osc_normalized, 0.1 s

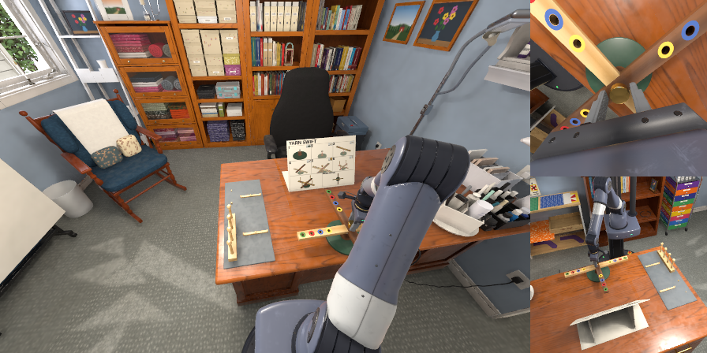R 452 -234 877, 0 0 -100, 96 -27 0, 41. Base. Camera 25 151 1544, 74 -1 -67, -2 -100 0

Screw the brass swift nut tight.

[0.004, 0.005, 0.001, 0.000, 0.000, 0.333, 0.25, 0.000, 0.000, 0.000]
